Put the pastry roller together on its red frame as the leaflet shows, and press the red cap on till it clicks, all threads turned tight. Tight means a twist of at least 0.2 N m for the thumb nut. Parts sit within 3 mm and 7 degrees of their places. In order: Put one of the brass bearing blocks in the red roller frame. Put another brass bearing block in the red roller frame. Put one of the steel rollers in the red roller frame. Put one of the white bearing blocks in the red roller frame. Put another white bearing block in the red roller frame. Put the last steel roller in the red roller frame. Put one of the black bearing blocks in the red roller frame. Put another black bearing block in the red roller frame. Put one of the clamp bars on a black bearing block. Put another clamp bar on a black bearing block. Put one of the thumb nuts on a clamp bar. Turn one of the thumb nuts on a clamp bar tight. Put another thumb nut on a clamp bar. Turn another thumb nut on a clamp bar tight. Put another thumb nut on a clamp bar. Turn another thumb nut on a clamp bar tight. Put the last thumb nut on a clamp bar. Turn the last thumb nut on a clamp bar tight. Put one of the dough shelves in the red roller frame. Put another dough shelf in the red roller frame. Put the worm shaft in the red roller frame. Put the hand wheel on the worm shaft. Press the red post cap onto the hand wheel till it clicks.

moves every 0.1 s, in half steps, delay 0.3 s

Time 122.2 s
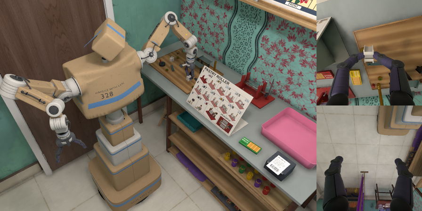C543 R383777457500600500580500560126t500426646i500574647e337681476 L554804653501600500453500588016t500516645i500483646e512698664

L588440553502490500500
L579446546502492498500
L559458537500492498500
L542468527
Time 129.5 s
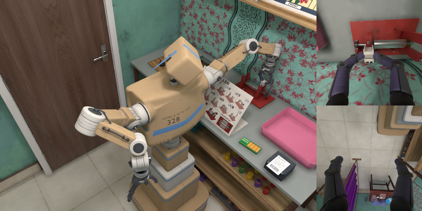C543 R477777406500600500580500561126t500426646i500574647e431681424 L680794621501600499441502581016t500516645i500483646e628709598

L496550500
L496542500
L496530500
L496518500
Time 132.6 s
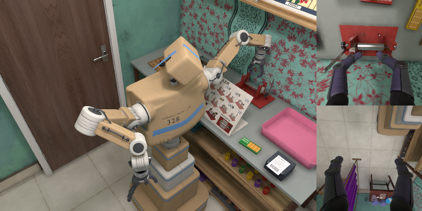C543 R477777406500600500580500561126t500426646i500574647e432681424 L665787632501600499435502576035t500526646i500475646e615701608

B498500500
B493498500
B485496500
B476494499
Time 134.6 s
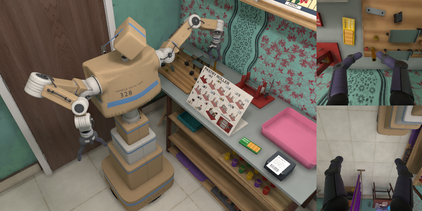C543 R407777462500600500580500559126t500426646i500574647e364681479 L597787686501600499436501577035t500526646i500475646e550701659

B459489499
B465491499
B472493499
B480495500
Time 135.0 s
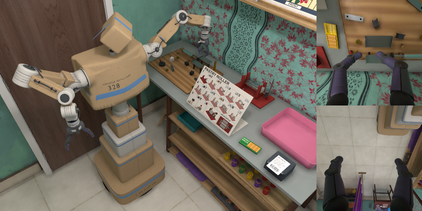C543 R387777479500600500581500559126t500426646i500574647e342681497 L578787702501600499436502577035t500526646i500475646e528701678

B489497500
hold
hold
hold
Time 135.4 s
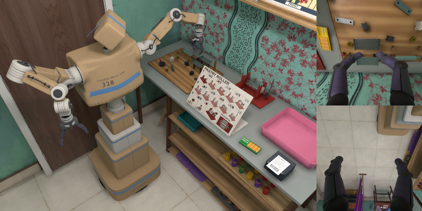C543 R379777485500600500581500559126t500426646i500574647e334681503 L570787708501600499436502577035t500526646i500475646e521701683

hold
hold
L479504513500498500500
L462514527500494500500
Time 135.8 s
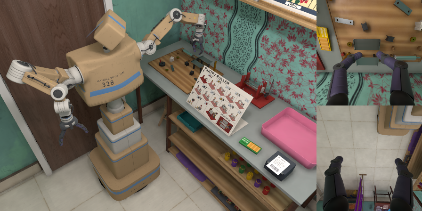C543 R380777484500600500581500559126t500426646i500574647e334681503 L571787707501600499436501577035t500526646i500475646e521701683

L437524546500490500500
L418534561500488500500
L407538568500488500500
L405540568502486500500
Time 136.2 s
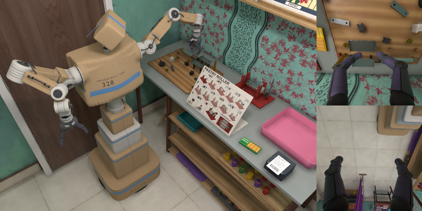C543 R380777484500600500581500559126t500426646i500574647e334681503 L564790713501600499433501574035t500526646i500475646e515702688

L403542568502486500500
L401542569502486502500
L409538566502486502500
L418536561502486500500
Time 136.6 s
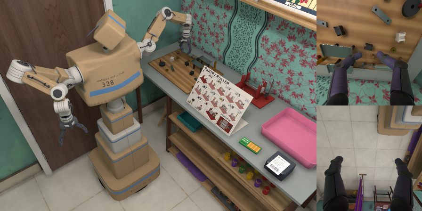C543 R380777484500600500581500559126t500426646i500574647e334681503 L546799726501600499427501568035t500526646i500475646e505704695

L432532550502490500500
L452528535502494500500
L471524520
L485522509502498500500
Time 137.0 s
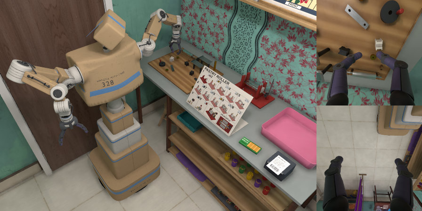C543 R379777484500600500581500559126t500426646i500574647e334681503 L527809740501600499420501560035t500526646i500475646e494712702

L496518502
L498514500
L498510498
L498504500500500500500
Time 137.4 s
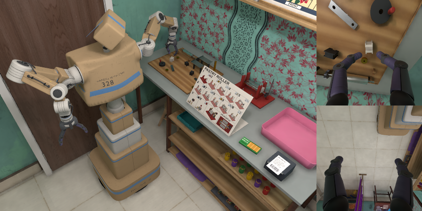C543 R379777484500600500581500559126t500426646i500574647e334681503 L522814743501600500419500559035t500526646i500475646e492715703

L498500500
hold
hold
hold
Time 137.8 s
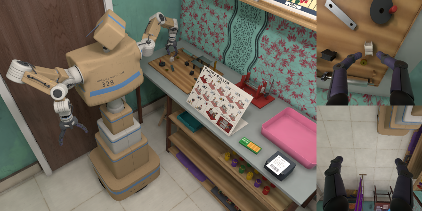C543 R379777484500600500581500559126t500426646i500574647e334681503 L522816743500600500419500559035t500526646i500475646e493717703

L500514498
L500528498500502502500
L500530498
L500524498
L498516498
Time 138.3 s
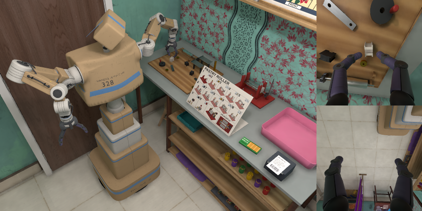C543 R379777484500600500581500559126t500426646i500574647e334681503 L523818743500600500419500559035t500526646i500475646e493718703

L498510500
L498504500
hold
hold
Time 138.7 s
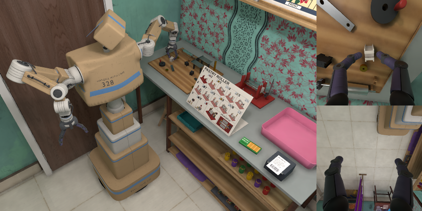C543 R379777484500600500581500559126t500426646i500574647e334681503 L523824743499600500420499559035t500526646i500475646e495723703

Lt500494500i500505500
L496496498t500488500i500511500
Lt500489500i500511500
L498494500t500495498i500507498
L498476500t500486493i500522490
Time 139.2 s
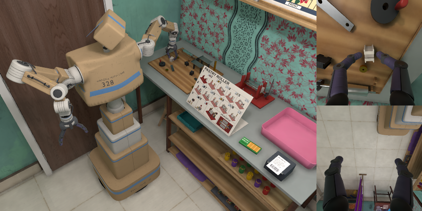C543 R379777484500600500581500559126t500426646i500574647e334681503 L523824743499600500420499560029t500523646i500477646e494723703

L500456498t500473485i500539477
L500440496t500467480i500545469
L509434491t500468481
L528432478498504498500t500468481i500545469
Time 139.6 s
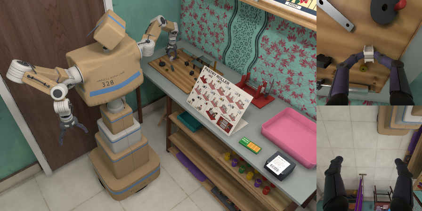C543 R380777484500600500581500559126t500426646i500574647e334681503 L523823743499600500420499560018t500517646i500482646e494722703

L549438463498508500500
L568450446500510500500
L587456434500512500500
L593458430498514500500
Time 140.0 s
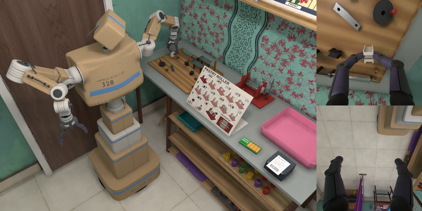C543 R379777484500600500581500559126t500426646i500574647e334681503 L527808740500600500421500561016t500515645i500483646e495710701

L595458428498514500500
L591458430498514500500
L589458432498514500500
L578462439500512498500
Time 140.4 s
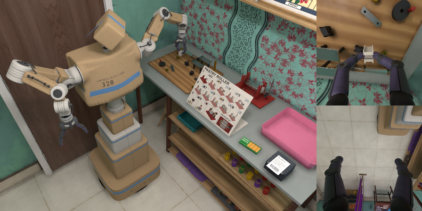C543 R379777484500600500581500559126t500426646i500574647e334681503 L543800728499600500426499567016t500515645i500483646e502705697

L566468448500510498500
L549474463498508498500
L532484478498504500500
L515490489
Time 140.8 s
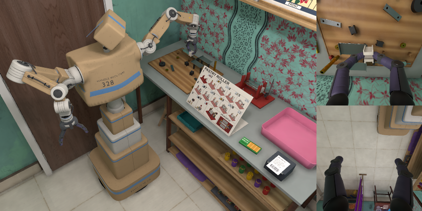C543 R380777484500600500581500559126t500426646i500574647e334681503 L564790712499600500434499575016t500515645i500483646e517702686

hold
hold
hold
hold
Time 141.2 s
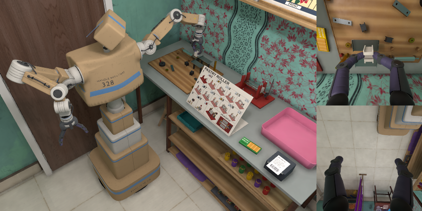C543 R380777484500600500581500559126t500426646i500574647e334681503 L570788707499600500436499577016t500515645i500483646e522702683

hold
B503501500
B509503500
B516506500
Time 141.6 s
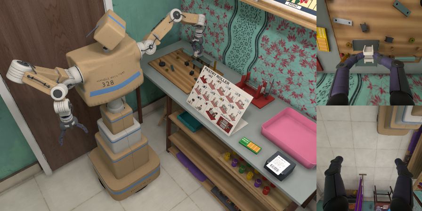C543 R380777484500600500581500559126t500426646i500574647e334681503 L570788707499600500436500577016t500515645i500483646e521702683

B523509501
B529511501
B535513501
B539515500
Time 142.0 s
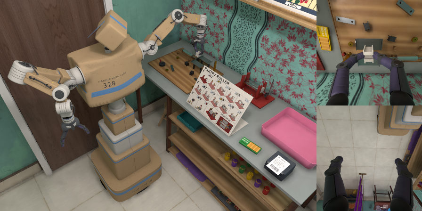C543 R384777482500600500581500559126t500426646i500574647e337681501 L574788705499600499436500577016t500515645i500483646e525702681

B544516500
B548518501
B550519501
B551519501
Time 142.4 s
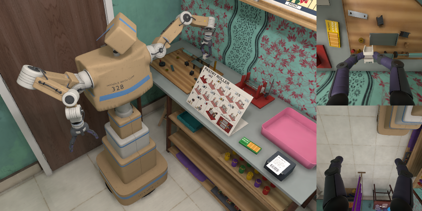C543 R400777471500600500581500559126t500426646i500574647e355681490 L591788694499600499436500576016t500515645i500483646e542702670

B552519501
Lt500469482i500546468 B551519501
B552519501
L498498500 B550518501
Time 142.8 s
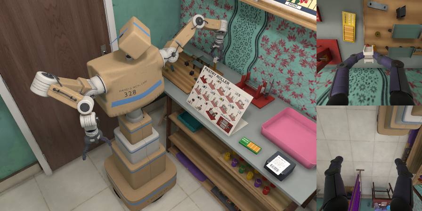C543 R418777459500600500580500560126t500426646i500574647e370681480 L608788683499600500435500576016t500515645i500483646e557702661

B546517501
B541515500
B537514500
B530512501
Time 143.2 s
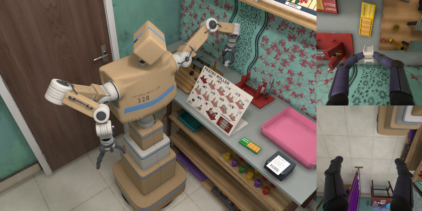C543 R438777446500600500580500560126t500426646i500574647e390681467 L627788671499600500435500576016t500515645i500483646e576702648

B525509501
B519507500
B513505500
hold
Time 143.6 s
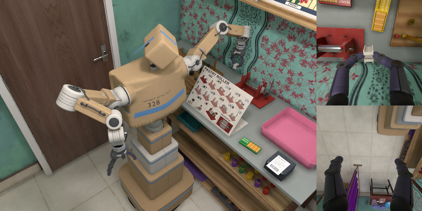C543 R451777438500600500580500560126t500426646i500574647e404681458 L640788663499600500435500576016t500515645i500483646e590702640

hold
hold
L513490489500502500500
L532484476500506500500
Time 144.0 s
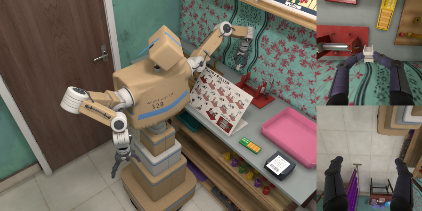C543 R456777435500600500580500560126t500426646i500574647e409681454 L644788660499600500435500576016t500515645i500483646e595702636

L545480467500508500500
L549482466500508498500
L542490471500508498500
L534502477
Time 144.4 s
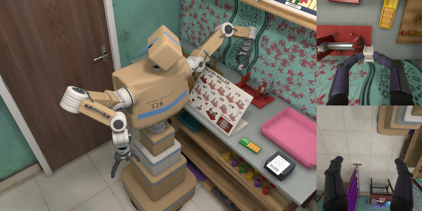C543 R455777435500600500580500560126t500426646i500574647e410681454 L650785656499600499438500578016t500515645i500483646e600702631

L519512487500504498500
L504518494
L498516500
L496512500
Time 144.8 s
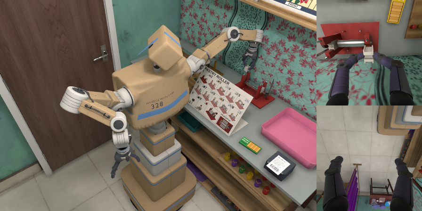C543 R455777435500600500580500560126t500426646i500574647e409681454 L657786651499600500441500581016t500515645i500483646e606704626

L498508500
L498504500
hold
L496498502
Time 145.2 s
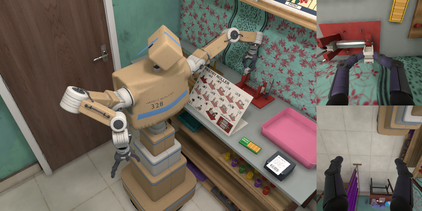C543 R455777436500600500580500560126t500426646i500574647e409681454 L658790651500600500441500581016t500515645i500483646e606707626

hold
hold
L496502500498498500500
L496508500496498498500
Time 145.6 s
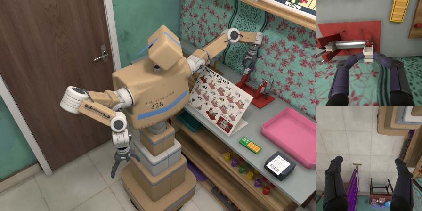C543 R455777436500600500580500560126t500426646i500574647e409681454 L658790651500600500441500581016t500515645i500483646e606707627

L496510500496500498500
L496510500
L498508502
L498504502
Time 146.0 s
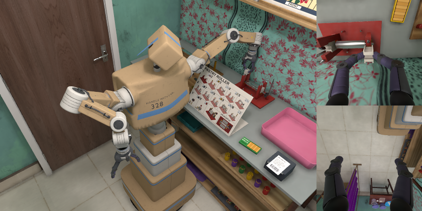C543 R455777436500600500580500560126t500426646i500574647e409681454 L658792651501600498441502581016t500515645i500483646e606708628

hold
hold
hold
L496516500
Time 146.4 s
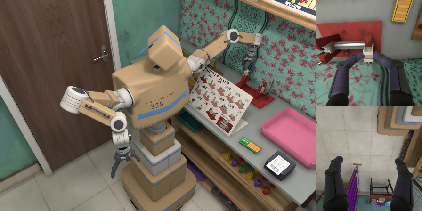C543 R455777436500600500580500560126t500426646i500574647e409681454 L658794651501600498441502581016t500515645i500483646e606710628

L496534500
L498548500
L498550500t500470483i500546467
L496542500
L496528500
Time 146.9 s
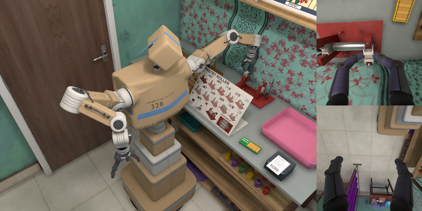C543 R455777436500600500580500560126t500426646i500574647e409681454 L658799651501600498441502581016t500515645i500483646e607714629

L496518500
L498512500
L496504502
hold
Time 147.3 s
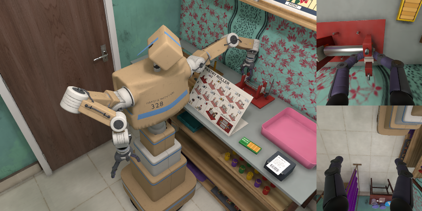C543 R455777436500600500580500560126t500426646i500574647e409681454 L658807651501600498441502581016t500515645i500483645e607718630

hold
Lt500476489i500537478
Lt500492497i500514495
Lt500501500i500499500
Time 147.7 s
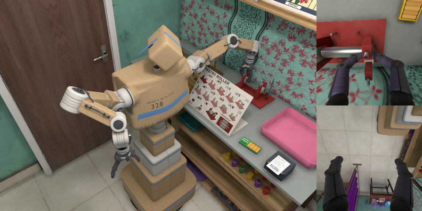C543 R455777435500600500580500560126t500426646i500574647e409681454 L658809651501600498441502581016t500515645i500483645e607719630

Lt500503500i500497500
L498500500t500505500i500496500
Lt500511500i500491500
Lt500510501i500488501
Li500487502
Li500489502
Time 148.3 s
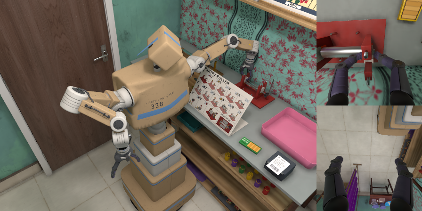C543 R455777436500600500580500560126t500426646i500574647e410681454 L658809651501600498441502581023t500520645i500480645e608720630

hold
L496496500i500493501
L496478500i500494501
L498458500i500496501
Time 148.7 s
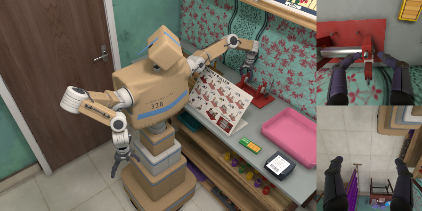C543 R455777436500600500580500560126t500426646i500574647e410681454 L658809651501600498441502581041t500529646i500472646e608719630

L496440504500498500500i500503500
L489432507500494500500i500506500
L479438518500482498500
L467452534502470496500
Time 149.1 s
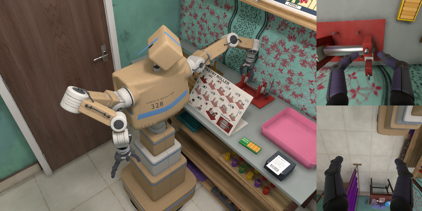C543 R455777436500600500580500560126t500426646i500574647e409681454 L658804651501600498441502581047t500529646i500465647e607715629

L459472543502464496500
L454486549502460496500
L461496541502466496500
L470498528502474496500
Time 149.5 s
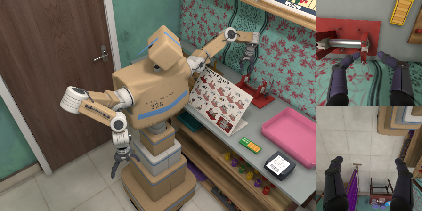C543 R455777435500600500580500560126t500426646i500574647e409681454 L654793655503600499431503573042t500529646i500470647e602709632

L483498515
L492496505500496500500
hold
hold
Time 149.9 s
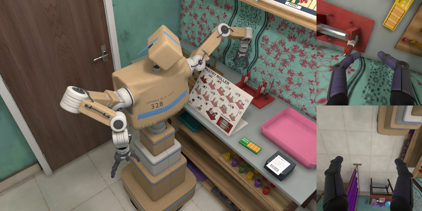C543 R455777436500600500580500560126t500426646i500574647e410681454 L647792664506600502415504553042t500529646i500471647e593707640

hold
hold
L500496500
hold
hold
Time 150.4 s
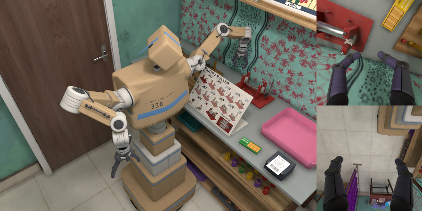C543 R455777436500600500580500560126t500426646i500574647e410681454 L646792665506600502414504552042t500529646i500471647e593707640

hold
B498500500
B490499500
B478497500
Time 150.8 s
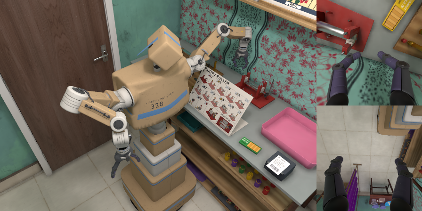C543 R455777436500600500580500560126t500426646i500574647e410681454 L646792665506600502415504552042t500529646i500471647e593708640

B467496500
B457495500
B447494500
B441493500
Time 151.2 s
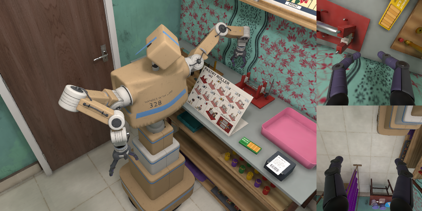C543 R449777442500600500580500560126t500426646i500574647e403681461 L640792671506600502414504552042t500529646i500471647e587707647

L498498498 B436493500
B435492500
B434492501
B437493501
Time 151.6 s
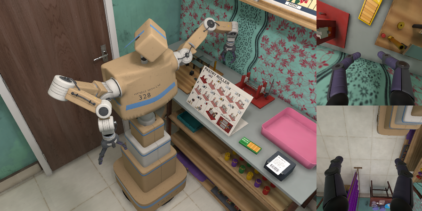C543 R432777460500600500580500560126t500426646i500574647e386681479 L623792689506600502415504552042t500529646i500471647e570707664

B442493500
B448494500
B456495500
B466496500
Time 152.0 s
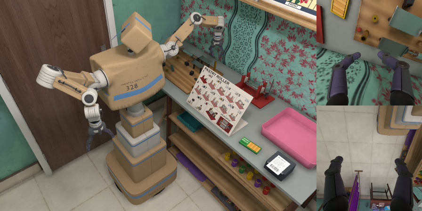C543 R416777477500600500580500560126t500426646i500574647e372681493 L606792706506600502414504552042t500529646i500471647e556707680

B477497500
B490499500
hold
hold
